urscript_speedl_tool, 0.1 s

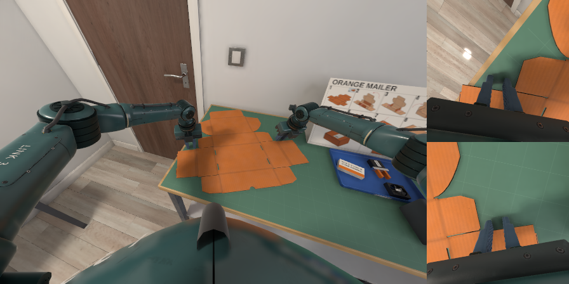R 336 489 519, -5 94 33, 99 0 14, 20. L -107 492 468, -1 100 9, 99 0 13, 20. Base. Head 0 45. Camera 1355, 0 71 71, 100 0 0

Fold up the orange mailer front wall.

speedl(in_tool([-0.033, 0.002, -0.002, -0.02, -0.04, 0.08]), a=5) # right
rq_move(209) # right
speedl(in_tool([-0.008, 0.001, -0.001, -0.01, 0.01, 0.07]), a=5) # left
rq_move(209) # left
set_base([0.000, 0.000, 0.00])
set_head([0.00, 0.00])
